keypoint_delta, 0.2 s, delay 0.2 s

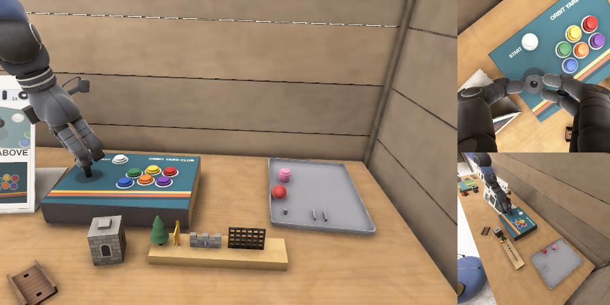R -313 336 594, 17 96 21, 76 0 -66, 30, tips 0 -28 158, 15 24 160, -15 24 160. Base. Camera 443, 1 47 88, 100 -3 0

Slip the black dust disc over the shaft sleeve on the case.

R494506493524495502502495521t500504498i500497499m500497499 B500500500
